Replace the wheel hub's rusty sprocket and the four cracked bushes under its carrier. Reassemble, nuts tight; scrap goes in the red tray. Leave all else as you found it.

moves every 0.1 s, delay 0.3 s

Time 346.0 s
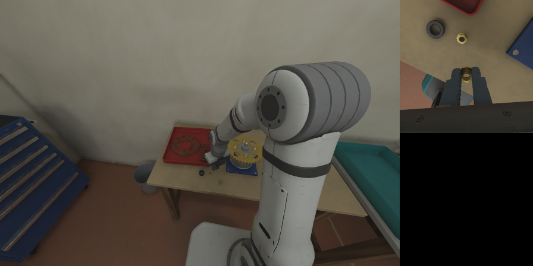C541 R519646350500600500585500552014e531518291 E510542

R536478531500456499500
R536479532500456499500
R536479531501456499500
R536480531501456499500
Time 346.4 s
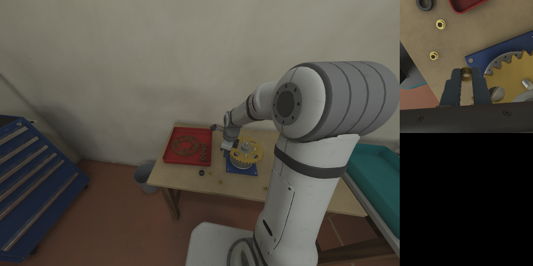C541 R533634363499600500536501593014e537517290 E510542

R536483531500456499500
R536489531500458500500
R531500527500462500500
R523511520500468499500
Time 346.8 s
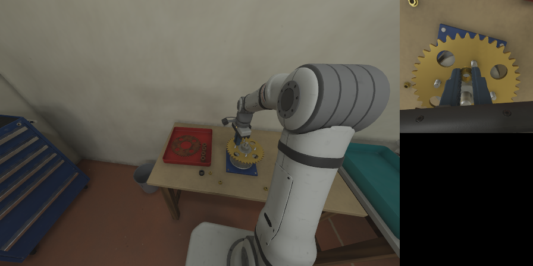C541 R549625376500600500472500596014e542519295 E510542

R513517511501476499500
R505518505501484500500
R501511501500492500500
hold
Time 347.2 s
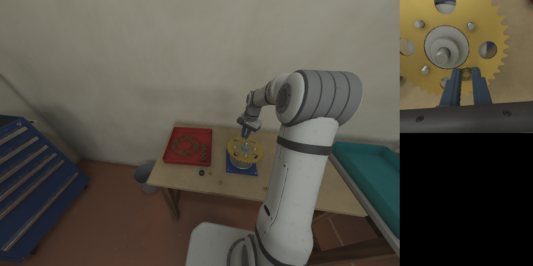C541 R560627386500600499428501570014e547524305 E510542

hold
R500500499
hold
hold
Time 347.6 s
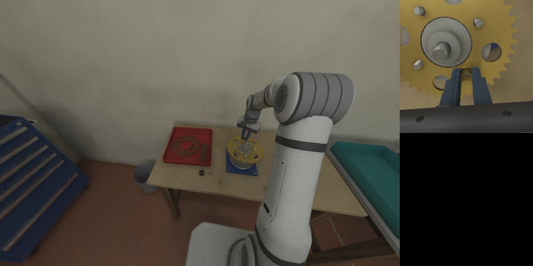C541 R561631387500600500421500561014e548526308 E510542

R501500501
R502501502
R503502504
R503503504
R502503504
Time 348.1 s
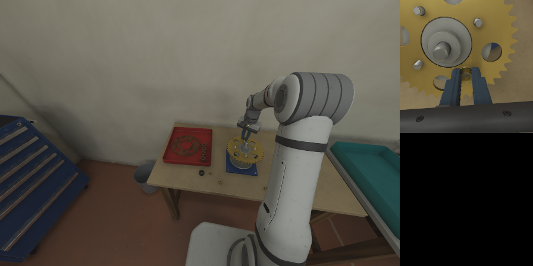C541 R561631387500600500421500562014e548526308 E510542

R502503503
R502504502
R501505501
R500505500
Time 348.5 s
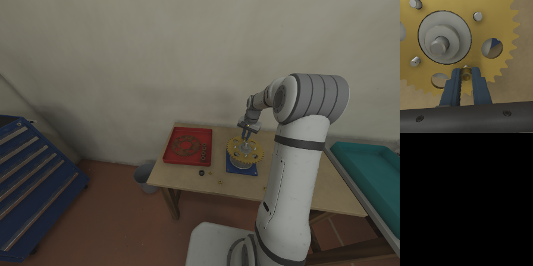C541 R562632389500600499421500562014e549527310 E510542

R499505500
R500505500
R500505500
R500505500
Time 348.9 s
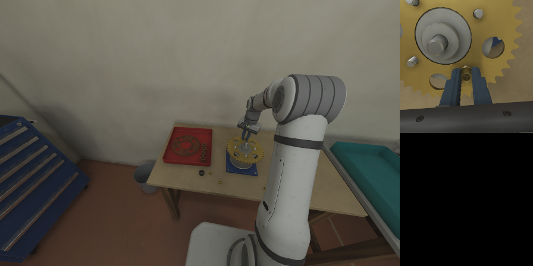C541 R563634389500600500421500562014e549528311 E510542

R500504500
R500506500
R500508500
R500500500
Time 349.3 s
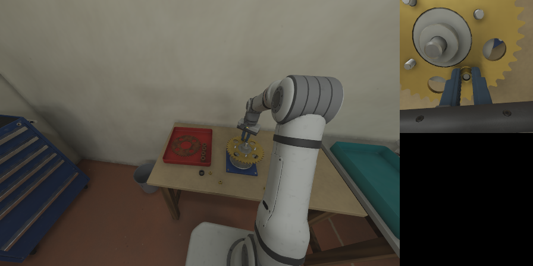C541 R563636390500600499421500562014e549529312 E510542

hold
hold
hold
hold
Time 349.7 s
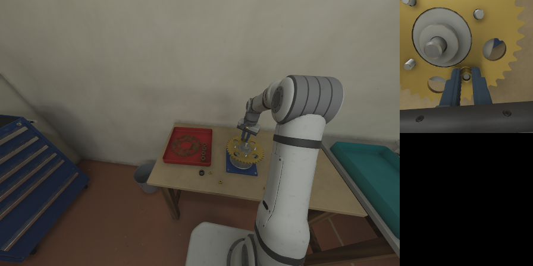C541 R563636389500600500421500562014e549529312 E510542

hold
R500501500500524500500
R500501500500548501500
R500501500500558501500
R500501500500559500500
R500501500500559500500
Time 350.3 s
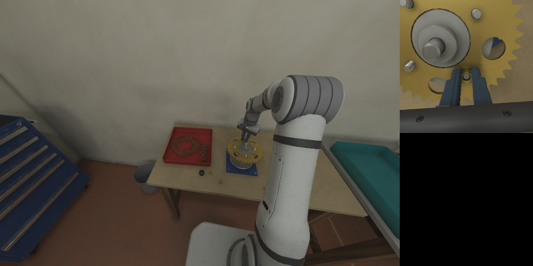C541 R563636390500600500430500572014e549528312 E510542

R500501500500559500500
R500501500500559500500
R500501500501560500500
R500501500501560500500
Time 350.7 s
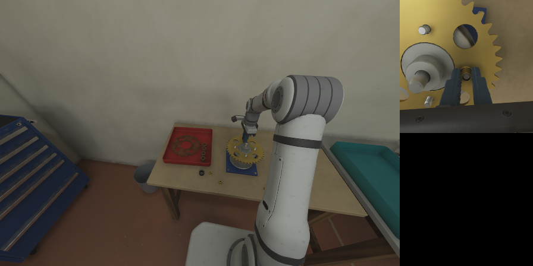C541 R563636390500600500508500600014e549529312 E510542

R500501500500559501500
R500501500500559501500
R500501500501559500500
R500501500501559500500
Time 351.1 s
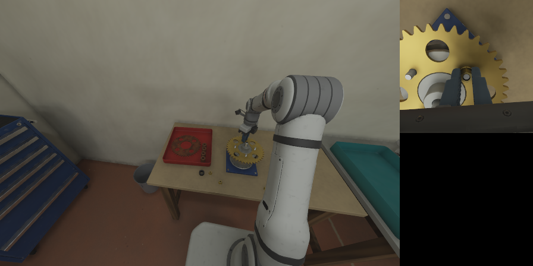C541 R563636390500600500582500557014e549529312 E510542

R500501500500559501500
R500501500500559501500
R500501500501559501500
R500501499501559500500
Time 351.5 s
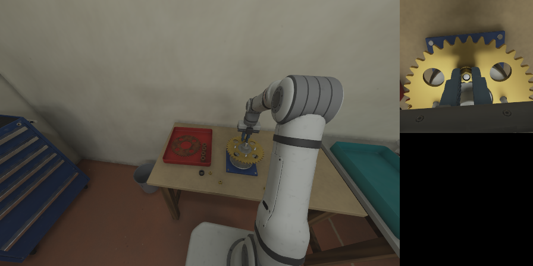C541 R563636390501600500597499474014e549529312 E510542

R500501500500559500500
R500501500500559501500
R500501500501559501500
R500501500501559500500
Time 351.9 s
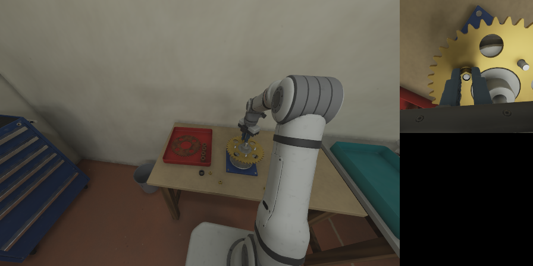C541 R563636390500600500542500409014e549529312 E510542

R500501500500559500500
R500501500500559500500
R500501500501556500500
R500501500501535500500
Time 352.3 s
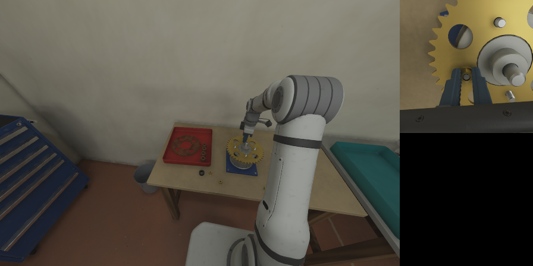C541 R563636390500600500458500409014e549529312 E510542

R500501500500513500500
hold
hold
R500501500500499500510
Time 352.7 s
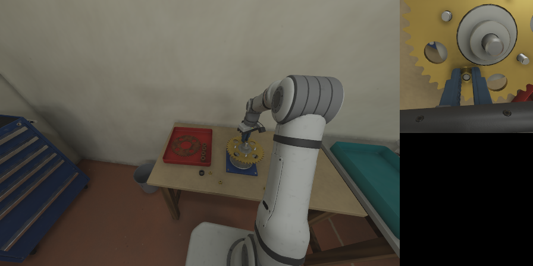C541 R563637390500600500408500461014e549529312 E510542

R500501500500498500500
R500501500500496500500
R500500500500493500500
R500499500500483500500
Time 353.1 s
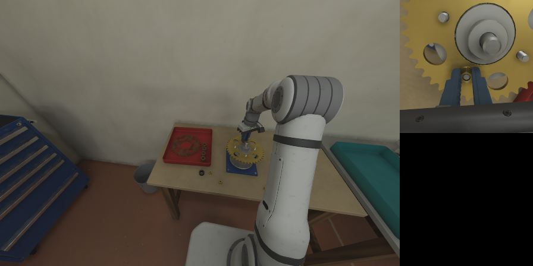C541 R563637390500600500407500463014e549529312 E510542

R500499500500470500500
R500499500500456500500
R500499500500445500500
R500500500500440500500
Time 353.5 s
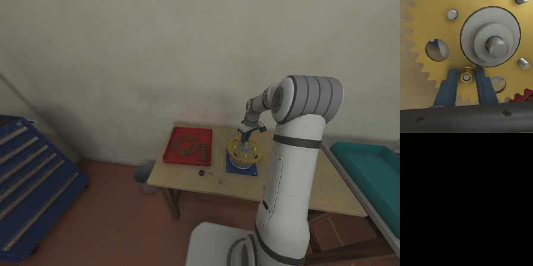C541 R563637389500600500416500446024e549529312 E510542

R500500500500439500500
R500500500500440500500
R500499500500440500500
R500500500500439500500
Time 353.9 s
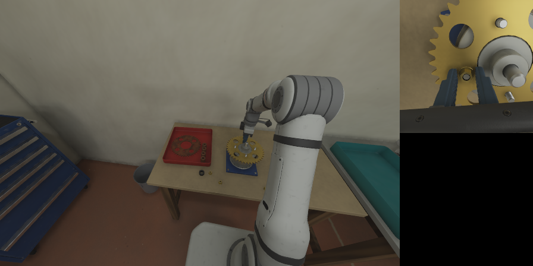C541 R563637390500600500481500402024e549529312 E510542

R500500500500439499500
R500500500500440499500
R499499500500440500500
R500500500499439500500
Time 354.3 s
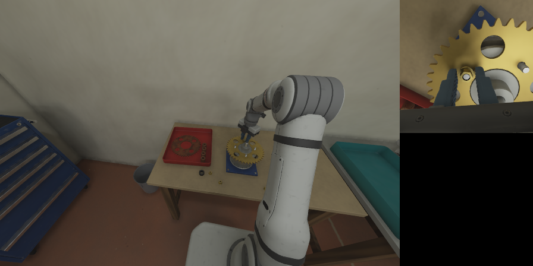C541 R563637390500600500565500424024e549529312 E510542

R500500500500439499500
R500500500500439499500
R500499499500439500500
R500500499499440500500
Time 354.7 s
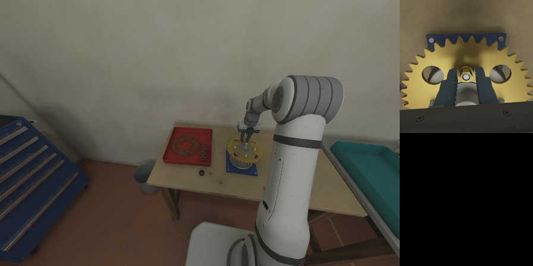C541 R563637390500600500600500503024e549529312 E510542

R500500500500440500500
R500500500500439500500
R500499500500439500500
R500500500500440499500
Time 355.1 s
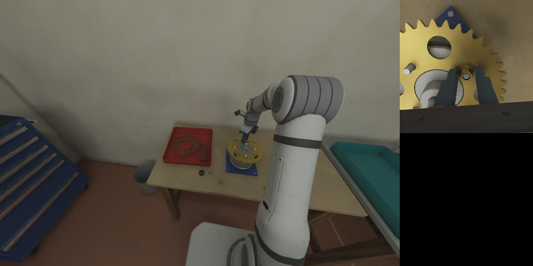C541 R563637390500600500560500580024e549529312 E510542

R500500500500440499500
R500500500500439500500
R500499500500443500500
R500500500500464500500
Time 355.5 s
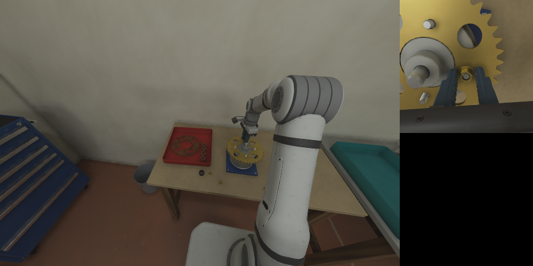C541 R563637390500600500486500599024e549529312 E510542

hold
R500500500500498500500
hold
R500499499500500500476
